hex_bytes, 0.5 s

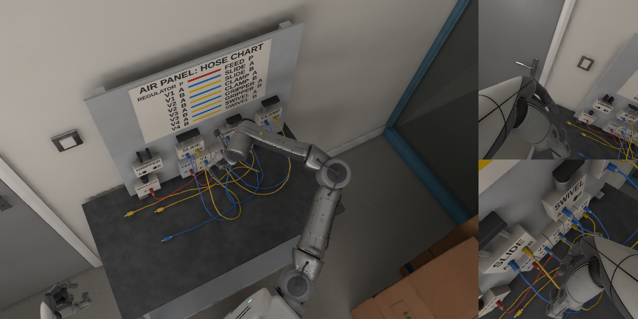R -79 1348 751, -71 68 -20, 43 64 63, 13, tips 16 30 122, 18 72 123, 6 47 80, -11 43 71. L -406 1150 245, 50 59 64, 82 -8 -57, 13, tips 16 -30 122, 18 -72 123, 7 -47 80, -11 -43 71. Base. Camera 1598, 2 87 50, 100 -2 0

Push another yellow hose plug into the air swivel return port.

83D4F7CE36FC67447DDF58008008008008008008008008008008008007FB7FF7FC800800800DFD800800800800800800800800800800800800800800800
